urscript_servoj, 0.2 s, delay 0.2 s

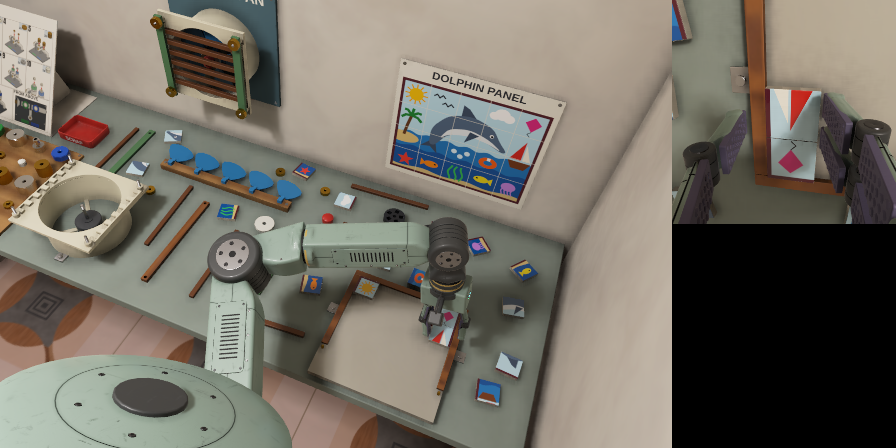R joints -35 99 77 103 75 91 107, 687 -186 56, 1 -17 -99, -4 98 -17, 54. Torso joints 591. Base. Camera 49 -200 1040, 60 25 -76, 42 -91 4
servoj([-0.6149, 1.7343, 1.3408, 1.8043, 1.3040, 1.5904, 1.8676])
rq_move(140)
set_torso([0.591])
set_base([0.000, 0.000, 0.0000])

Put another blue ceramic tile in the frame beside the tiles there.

servoj([-0.4116, 1.8324, 1.3789, 1.7747, 1.2644, 1.6307, 1.6242])
set_base([0.000, 0.000, 0.0001])
